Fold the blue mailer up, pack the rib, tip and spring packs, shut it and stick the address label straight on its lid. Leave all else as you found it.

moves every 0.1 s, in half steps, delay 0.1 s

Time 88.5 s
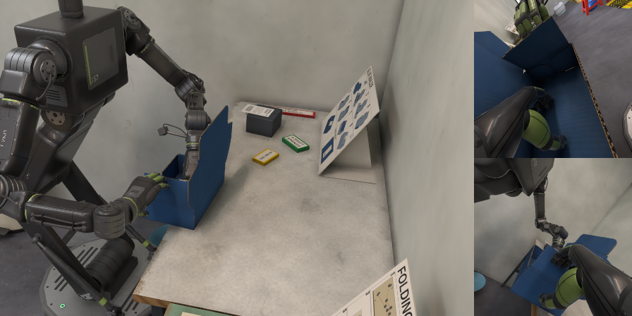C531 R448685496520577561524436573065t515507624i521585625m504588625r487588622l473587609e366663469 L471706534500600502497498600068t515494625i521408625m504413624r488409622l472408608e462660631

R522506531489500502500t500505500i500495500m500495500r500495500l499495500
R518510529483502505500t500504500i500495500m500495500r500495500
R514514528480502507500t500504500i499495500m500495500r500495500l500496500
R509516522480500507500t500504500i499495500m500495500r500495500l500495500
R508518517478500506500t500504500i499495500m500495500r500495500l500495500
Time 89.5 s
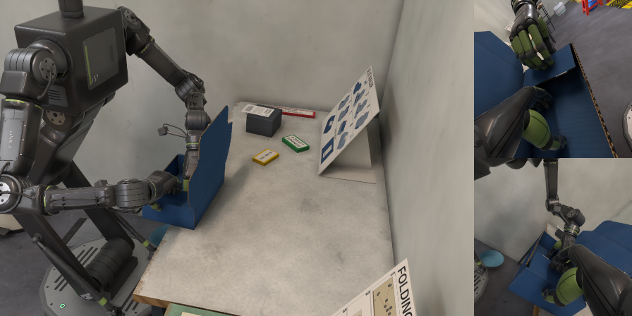C531 R453693506512592538528460587040t515517624i521571625m504573625r488572622l472572609e370663468 L471706534500600502497498600068t514494625i521408625m504413624r488409622l472408608e462660631

R501528501496500501500t501510499m500501500r500496500
R500528500497500503500
R501528501497500503500
R503526503491500502500t500505500m500499500
R503522503486500505500
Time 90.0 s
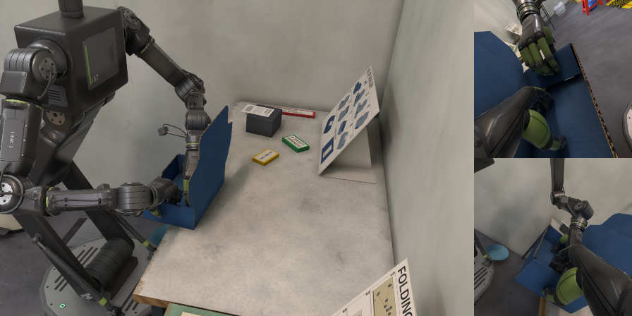C531 R453699506511594533529465589036t515520624i521569625m504572625r487568622l472569609e371664469 L471706534500600502497498600068t514494625i521409625m504413624r488409622l472408608e462660631

R501516504480500507500t500505499i500498500r500498499
R501510504478500509500t501508499i500495500m500497500l500497500
R501506504475500509500t501509499i500494500
R501506504474500510500t501510499i500494499m500497499
R501506507475500509500t501511498i499493499m500497499l500498500
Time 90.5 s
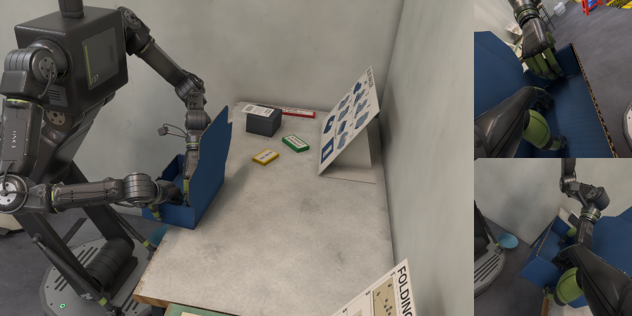C531 R453703505505599515530484594030t515523624i521567625m504569625r487567621l472567609e373663467 L471706534500600502497498600068t514494625i521409625m504413624r488409622l472408608e462660631

R501504507477500507500t501512498i499493499m500496499l500497500
R501504507480500507500t501513497
R501504507480500507500t502515497i500494499m500497500l500498500
R500506506475500509500t502516496i500492498m500497500l500498500
R500508506470500511500t502518496i500491498m500497500
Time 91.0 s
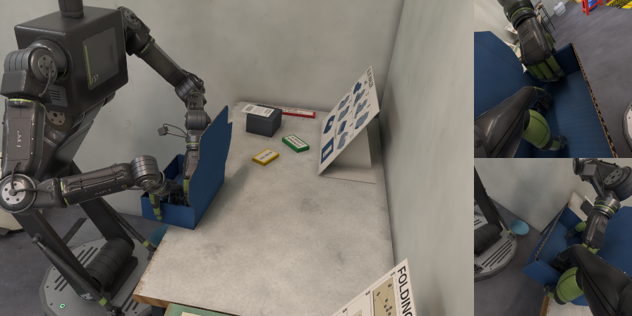C531 R453703505499600494531507595024t515525624i520563625m504565624r487566621l473564609e378662466 L471706534500600502497498600068t514494625i521409625m504413624r488409622l472408608e462660631

R500508503470500511500t502520494m500496499r500499500l500498500
R499506499474500510500t502522494
Rt502524493i500491498
R496506493
R495506491t502526492i500489497m500494498r500499500
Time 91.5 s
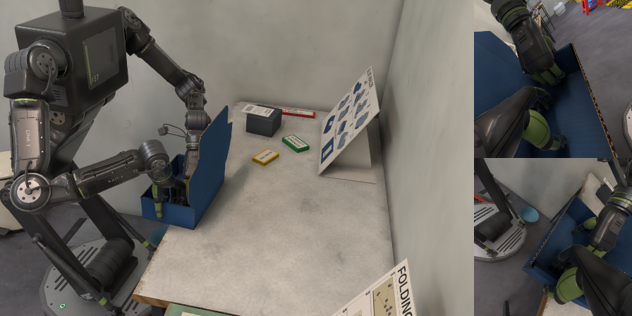C531 R453703505493596474530527592026t515524624i521563625m504565625r488565621l473561609e385662467 L471706534500600502497498600068t515493625i521408625m504413624r488409622l472408608e462660631

R495504491496500504500
R495504488497500503500t502526492i500487496m500492498r500499500
Rt502526491i499486495m500492497r500498500
R496504493497500503500
R496502496t503525491i499486496m500492497r500498500
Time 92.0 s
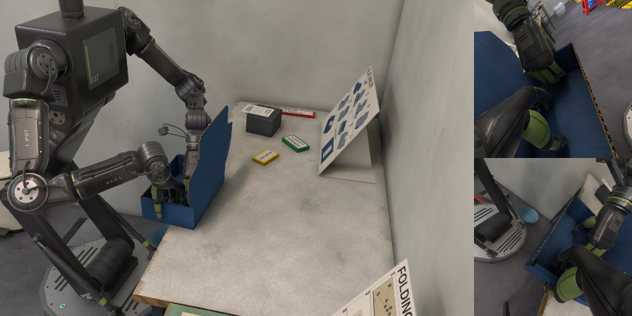C531 R453703504493597475530526592020t515529624i521562625m504564625r488564621l473561609e384661467 L471706534500600502497498600068t515493625i521408625m504413624r488409622l472408608e462660631

R497500497500500500500t503526490i500484495m501491497r500498500l500498500
R499498499503500500500
R500496500504500499500t504526490i500484495m501492498r500498500l500497500
R501494504506500497500t504525489r500498499
R500492506506500497500t504526489i499486495m500495499r500497499l500497500
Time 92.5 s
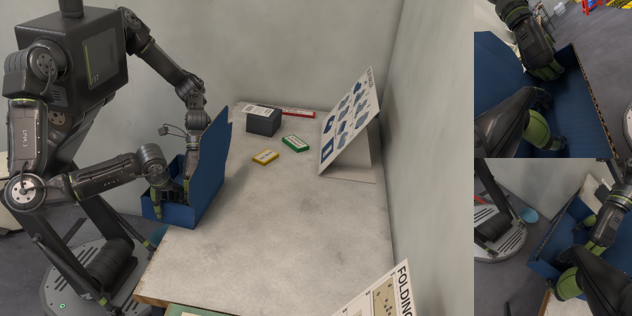C531 R452703502493597476530525592005t515536622i521556623m505557622r488561621l473559609e383661466 L471706534500600502497498600068t515494625i521409625m504414624r488409622l472408608e462660631

R500492506507498499500t504528487i499484493m500493498l500497500
Rt504529486i499482492m500492497l500497500
Rt505531485i499481492m500491497
R500498506t505532484m500491496r500499500l500498500
R500502506
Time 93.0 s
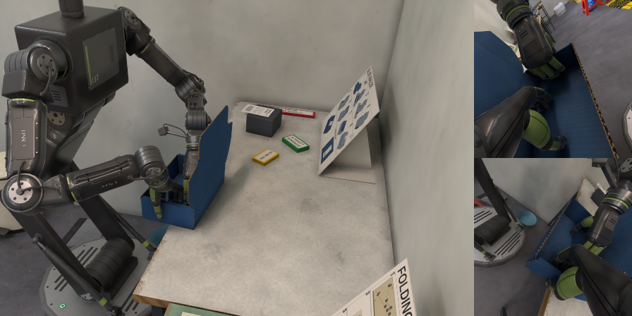C531 R452703503494598480530521593004t515536623i524555624m505556624r488558620l473555609e382661465 L471706534500600502497498600068t515494625i521409625m504414624r488409622l472408608e462660631

R501504504
hold
hold
R503504503t503518493i501491496m500496498
R503506503t500501500i501500500m500500501
Rt500498500i500502500m500502500r500502500l500502500
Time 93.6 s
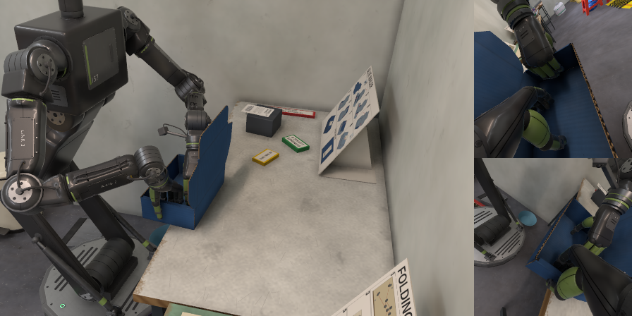C531 R452703503494598480530520593005t514535623i519555624m504555623r488557620l473554609e381661466 L471706534500600502497498600068t514494625i521409625m504413624r488409622l472408608e462660631

R501504501503500500500t500497500i499504500m500504500r500504500l500505500
R501490499514500495500r500502500
R497474494525500491500
R498466491532500490500
R498468491533500489500i500502500m500502500r500501501l500507500
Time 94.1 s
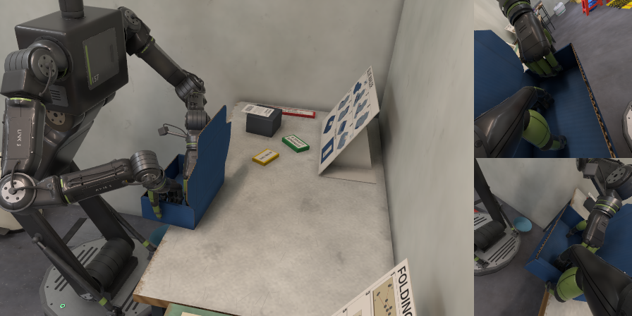C531 R452700503498600493531507595012t513532623i519558624m504559624r488560620l473559609e378660465 L471706534500600502497498600068t515494625i521409625m504413624r488409622l472408608e462660631

R499474493533500489500t501499501i501503501m500502501r500502501
R499478493532500490500i502503501m500503501r500503501
R499480493532500490500i502502501m500502501
R498482491533500489500r500502501
R499484493533500489500i501501500m500501501
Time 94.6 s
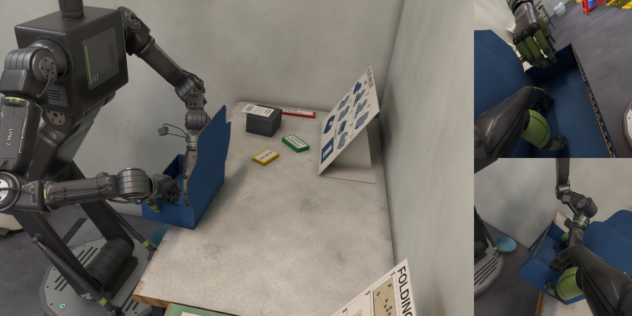C531 R452694502508597524530475592016t514531624i521562625m504562625r488562621l473566609e371659464 L471706534500600502497498600068t515494625i521409625m504413624r488409622l472408608e462660631

R499486490533500489500
R499490490532500490500
R498494491532500490500
R496498490532500490500
R498498489533498489500
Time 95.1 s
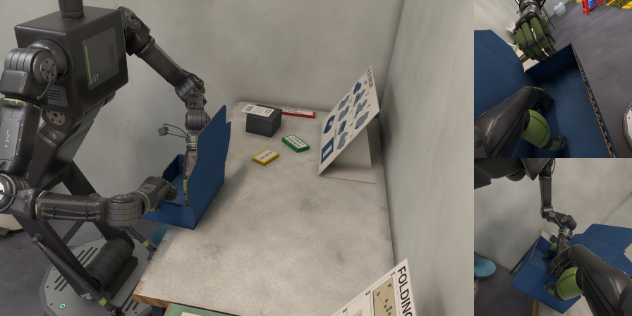C531 R451691500517583553526445579017t514531624i521563625m504563625r488563622l473566609e368663468 L471706534500600502497498600068t515494625i521409625m504413624r488409622l472408608e462660631

R498500489533498489500
R499502490529500490500
R499508493517500495500
R501514499
R501518501
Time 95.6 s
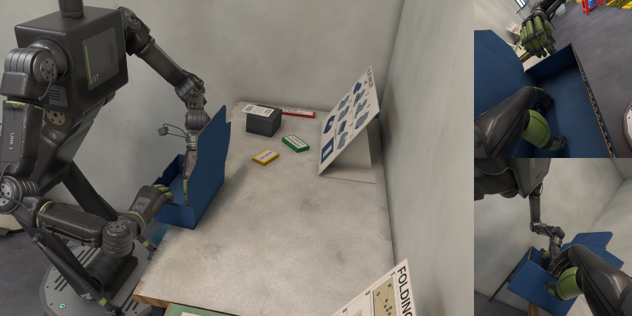C531 R451691498523567571521425563017t514531624i521563625m504563625r488563622l473566609e370667473 L471706534500600502497498600068t515494625i521409625m504413624r488409622l472408608e462660631

R501520501500500500500
R501524501
R501528504m500496499
R504526507m500494499
Ri499495499m500491498
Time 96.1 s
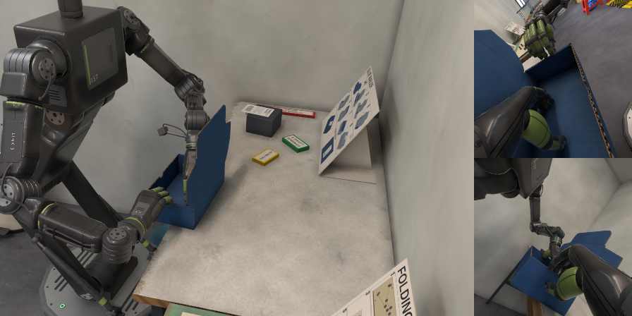C531 R450693497525564572519424562023t514531624i521567626m504569626r488563622l473566609e371668474 L471706534501600502497498600068t514494625i521409625m504413624r488409622l472408608e462660631

Ri499493499m500489498
R502522509i499492499m500488498
Rm500487498
Ri500491498m501486497
Ri500491498m501486497
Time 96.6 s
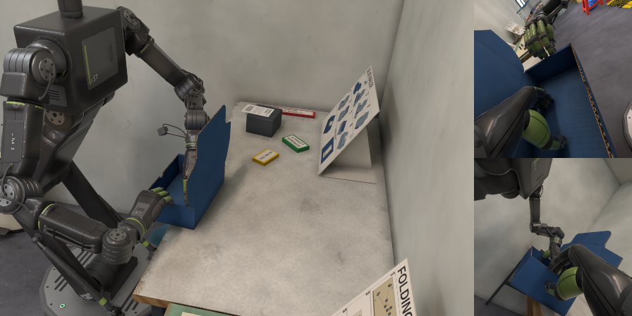C531 R450693498525564573519423561022t514531624i521566626m503568626r488563622l473566609e372668474 L471706534501600502497498600068t514493625i521408625m504413624r488409622l472408608e462660631

R504518507493500507500t501499500r500501500l500501500
R502490509487500509500m500486496
R504464510480500510500i500492497
R505446512474502513500i500496498m500490496r500501500
R507442507471504513500i500504501m500503501
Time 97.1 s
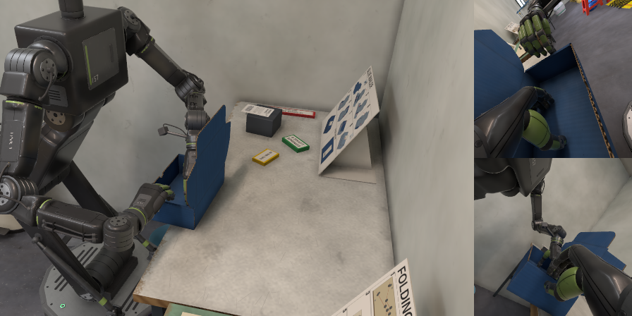C531 R451688499521572566522430568012t515530624i521557624m504555623r488564622l473566609e370666472 L471706534500600502497498600068t514494625i521408625m504413624r488409622l472408608e462661631

R505458490471510515500i500507502m500509502
R503476468475516517500
R501488448478518517500m500506501
R502496439479520519500
R503498435479522519500
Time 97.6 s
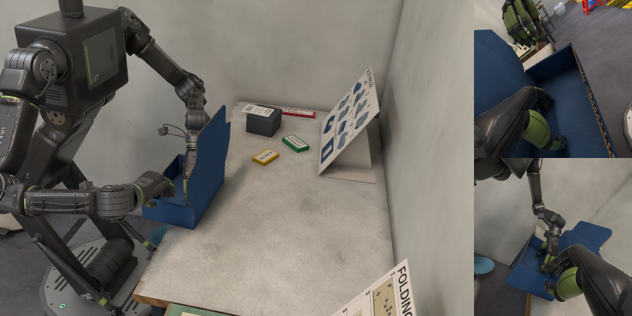C531 R451681490515588544540454579019t515530624i521564625m504564625r487565622l473566609e366658463 L471706534500600502497498600068t515494625i521409625m504413624r488409622l472408608e462660631

R509500435482520519500
R528500432486518521500
R550500433493516519500
R577500445505510514500
R589500468512504511500
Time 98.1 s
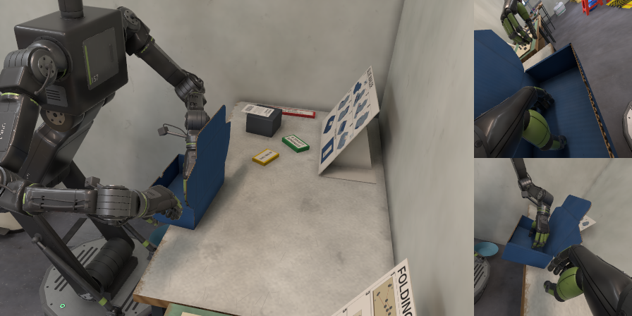C531 R459682471505595532560472575020t515530624i521564625m504564625r487565622l473566609e372650456 L471706534500600502497498600068t514494625i521409625m504413624r488409622l472408608e462660631

R583498506512500508500
R566498540510498508500
R549498563507498505500
R526498568505498503500
R479500551506500497500
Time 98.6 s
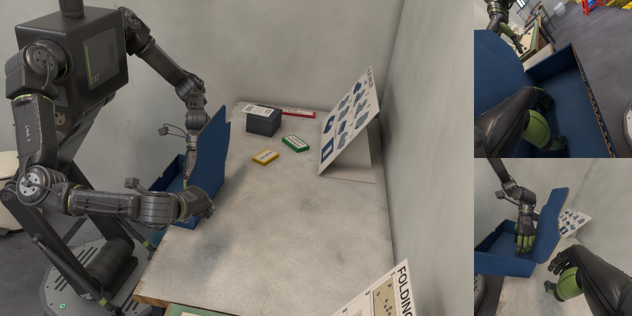C531 R476682478498591541561469573020t515530624i521564625m504564625r487565622l473566609e394652460 L471706534500600502497498600068t515494625i521409625m504414624r488409622l472408608e462660631

R437500532508502488500
R433498530507508475500e390522500
R448498538504514469500e392524511
R464496543503522470500
R475494544501526475500
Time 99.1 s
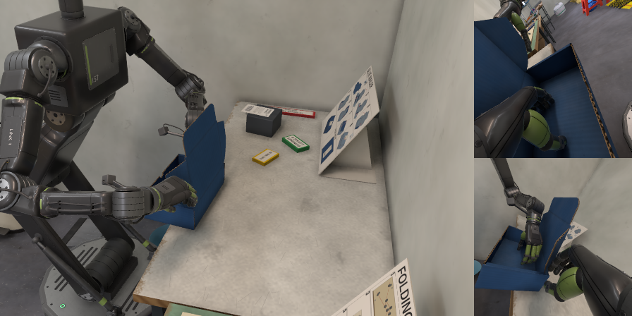C531 R465682488517588545560455566019t515530624i520563625m504564625r487565622l473566609e375658462 L471706534500600502497498600068t515494625i521409625m504414624r488409622l472408608e462660631

R485494543501530477500i501502500
R491496543501532480500
R495496545501534483500
R502496547502536485500i501504501
R509496549502538487500
